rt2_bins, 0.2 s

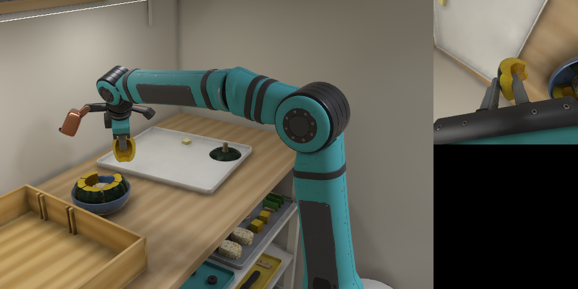R 791 48 124, 34 -23 -91, -75 52 -41, 24. Base. Camera -240 724 668, 63 -66 -42, -72 -69 1

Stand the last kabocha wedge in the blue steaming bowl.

0 113 157 137 129 132 96 221 128 128 128
